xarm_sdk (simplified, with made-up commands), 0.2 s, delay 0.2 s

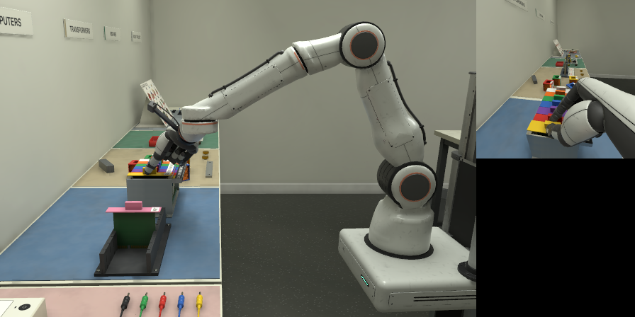R 722 -236 148, 58 -20 -79, -15 -98 13, 0, tips 22 53 177, 23 79 179, 9 64 89, -14 61 79, -31 60 72. Camera 566 961 492, -8 -96 -26, -100 8 2
arm.set_servo_cartesian([722.3, -235.8, 148.2, 170.5, -37.1, -3.2])
arm.set_gripper_position(0)
arm.move_thumb(22.0, 52.9, 176.8)
arm.move_index(22.8, 78.5, 178.7)
arm.move_middle(9.1, 64.1, 88.6)
arm.move_ring(-14.2, 61.1, 79.4)
arm.move_little(-31.2, 59.6, 72.4)

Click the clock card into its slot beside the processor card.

arm.set_servo_cartesian([721.5, -235.7, 125.9, 170.1, -37.1, -3.1])
arm.move_thumb(22.6, 68.3, 171.0)
arm.move_index(25.0, 63.2, 173.4)
arm.move_middle(9.0, 64.1, 88.4)
arm.move_ring(-14.4, 61.5, 79.0)
arm.move_little(-30.3, 58.7, 72.5)
